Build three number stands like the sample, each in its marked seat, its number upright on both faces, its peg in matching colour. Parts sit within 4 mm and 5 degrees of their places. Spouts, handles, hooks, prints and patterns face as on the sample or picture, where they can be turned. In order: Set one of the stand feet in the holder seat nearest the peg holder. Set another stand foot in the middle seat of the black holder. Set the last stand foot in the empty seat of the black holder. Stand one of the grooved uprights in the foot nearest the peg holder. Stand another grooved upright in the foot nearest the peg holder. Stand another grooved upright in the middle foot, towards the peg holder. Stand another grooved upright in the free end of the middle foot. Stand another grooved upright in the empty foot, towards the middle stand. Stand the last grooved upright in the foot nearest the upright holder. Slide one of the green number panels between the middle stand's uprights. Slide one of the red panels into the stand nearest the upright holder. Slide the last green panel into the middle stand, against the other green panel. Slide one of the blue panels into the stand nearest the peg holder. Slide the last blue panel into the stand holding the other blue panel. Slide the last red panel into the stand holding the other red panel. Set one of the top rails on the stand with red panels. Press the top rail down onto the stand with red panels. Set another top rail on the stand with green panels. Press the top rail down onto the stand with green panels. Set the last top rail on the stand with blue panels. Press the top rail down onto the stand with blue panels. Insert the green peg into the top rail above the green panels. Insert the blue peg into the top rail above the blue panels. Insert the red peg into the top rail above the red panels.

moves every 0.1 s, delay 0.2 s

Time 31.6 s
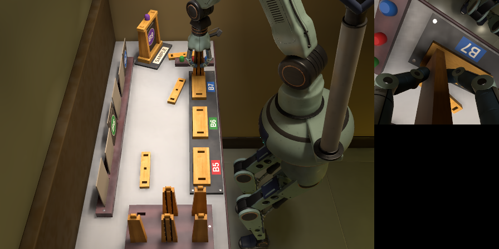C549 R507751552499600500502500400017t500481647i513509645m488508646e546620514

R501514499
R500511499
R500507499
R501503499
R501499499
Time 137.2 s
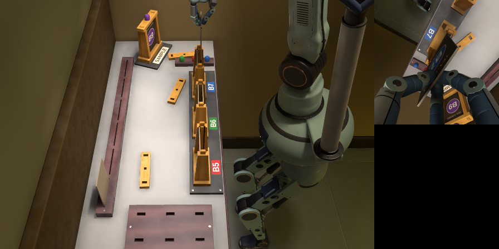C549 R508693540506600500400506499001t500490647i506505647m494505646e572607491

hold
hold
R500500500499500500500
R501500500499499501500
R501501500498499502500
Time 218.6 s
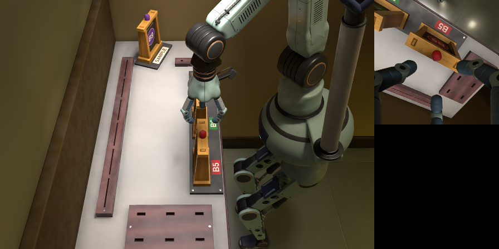C549 R508704439500600500501500400061t500461647i533519646m467519647e573607487

done
